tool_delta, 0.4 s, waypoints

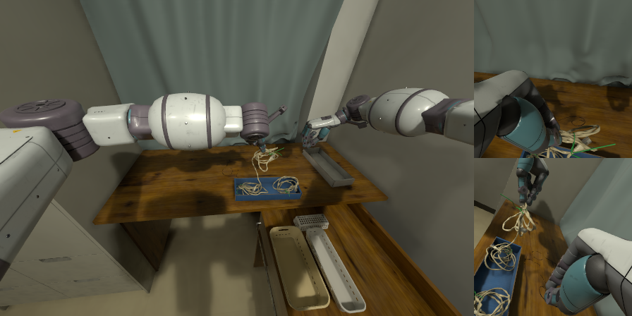R 345 399 676, -25 97 5, -94 -26 23, 0, tips 21 48 153, 25 65 155, 8 54 85. L 101 354 572, 45 86 25, 51 -2 -86, 0, tips 21 -48 154, 25 -66 156, 9 -56 79. Base. Head 0 36. Camera 750, 0 58 81, 100 0 0

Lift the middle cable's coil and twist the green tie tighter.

R499500500500500500500t500502499i501497499m500500501 L494497488513500478500t502478492i503521492m500500500 B499500500
